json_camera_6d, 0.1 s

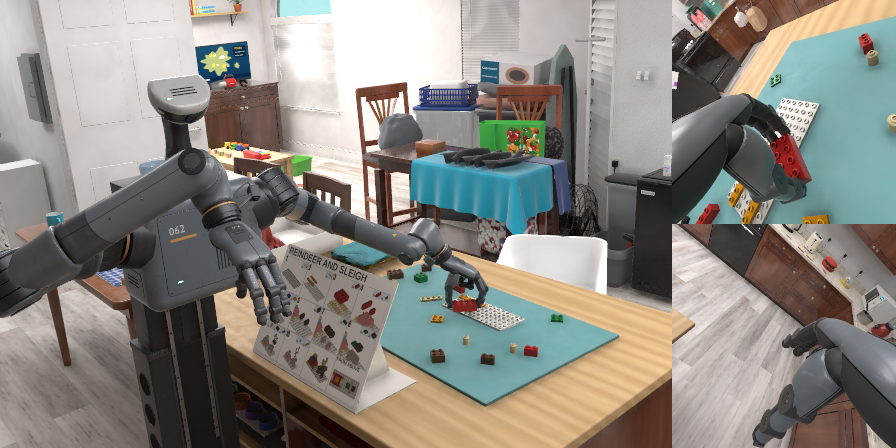R -125 126 1148, 8 95 30, 62 19 -76, 96, tips 17 -13 122, 29 106 123, 6 107 125, -18 107 121. L 349 211 1889, 7 95 30, -100 7 3, 58, tips 16 -8 124, 27 -82 124, 6 -82 124, -13 -40 60. Base. Camera 862, -8 -95 -30
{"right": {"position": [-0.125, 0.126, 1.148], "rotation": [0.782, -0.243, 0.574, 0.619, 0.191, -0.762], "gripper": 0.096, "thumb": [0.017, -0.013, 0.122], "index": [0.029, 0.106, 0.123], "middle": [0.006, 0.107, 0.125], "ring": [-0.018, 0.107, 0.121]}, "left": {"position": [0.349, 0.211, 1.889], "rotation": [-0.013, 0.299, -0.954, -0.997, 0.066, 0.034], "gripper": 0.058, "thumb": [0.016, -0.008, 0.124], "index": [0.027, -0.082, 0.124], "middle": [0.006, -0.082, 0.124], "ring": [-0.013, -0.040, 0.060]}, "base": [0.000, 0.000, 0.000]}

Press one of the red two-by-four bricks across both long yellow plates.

{"right": {"position": [-0.125, 0.126, 1.148], "rotation": [0.782, -0.244, 0.574, 0.619, 0.190, -0.762], "gripper": 0.096, "thumb": [0.017, -0.013, 0.122], "index": [0.029, 0.106, 0.124], "middle": [0.006, 0.107, 0.125], "ring": [-0.018, 0.107, 0.121]}, "left": {"position": [0.352, 0.199, 1.916], "rotation": [0.144, 0.293, -0.945, -0.987, 0.112, -0.116], "gripper": 0.043, "thumb": [0.019, -0.038, 0.120], "index": [0.026, -0.066, 0.122], "middle": [0.006, -0.067, 0.121], "ring": [-0.013, -0.040, 0.058]}, "base": [0.000, 0.000, 0.000]}
